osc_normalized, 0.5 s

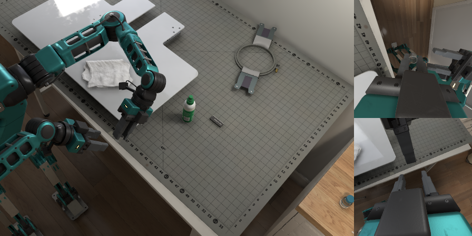R 351 233 195, 26 64 -73, 96 -23 13, 45. L 370 303 175, 2 -69 -72, -23 -71 67, 23. Camera 869 -33 1214, -34 42 -84, 70 71 7

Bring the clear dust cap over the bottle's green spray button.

[0.021, 0.051, -0.007, 0.044, -0.081, 0.123, 0.04, -0.019, -0.028, 0.020, -0.034, 0.001, 0.004, 0.60]
